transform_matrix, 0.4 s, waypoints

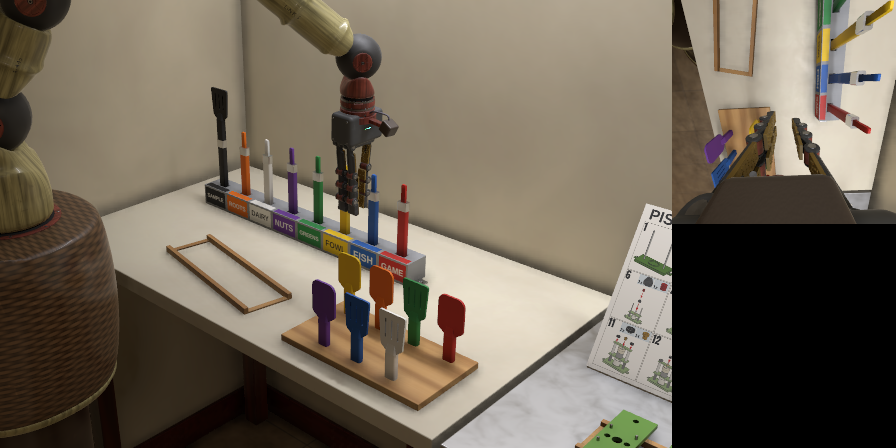R 536 -390 210, 0 2 -100, 100 -2 0, 25. Base. Camera -670 -1440 889, 67 61 -42, 67 -74 0
matrix: 0.018 1.000 -0.002 0.536 1.000 -0.018 0.015 -0.390 0.015 -0.002 -1.000 0.210; gripper: 0.025
base: 0.000 0.000 0.000

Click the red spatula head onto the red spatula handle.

matrix: 0.009 1.000 -0.008 0.493 1.000 -0.009 0.009 -0.539 0.009 -0.008 -1.000 0.192
